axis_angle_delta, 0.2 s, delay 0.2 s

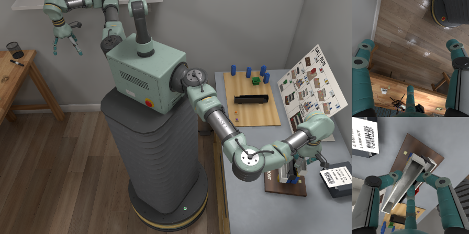R 111 -664 173, 3 -1 -100, -44 90 -3, 27, tips 0 -26 148, 16 11 146, -16 11 147. L 49 607 280, 0 0 -100, 0 -100 0, 142, tips 0 82 147, 71 -41 147, -71 -41 147. Base. Camera -608 -653 1170, 49 42 -77, 58 -81 -7

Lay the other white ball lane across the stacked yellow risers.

right position: 0.0 -0.1 -0.8; rotation: 0.81 0.59 0.01 1.1; gripper: 1.2; thumb: 0.0 1.2 -0.4; index: -0.3 -0.7 -0.3; middle: 0.5 -0.7 -0.3
left position: 0.0 0.0 0.0
